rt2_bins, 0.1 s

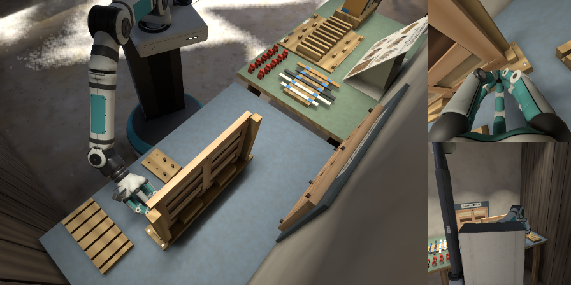R 777 -282 71, 80 35 -48, -45 -18 -88, 6, tips 0 -12 147, 10 -3 147, 6 8 146, -7 9 147, -12 -4 147. Base. Camera 1084 -243 934, -46 27 -85, 44 90 5

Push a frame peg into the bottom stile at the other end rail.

0 130 128 127 128 128 128 255 128 128 128 128 128 128 128 128 128 128 128 128 128 128 128 128 128 128
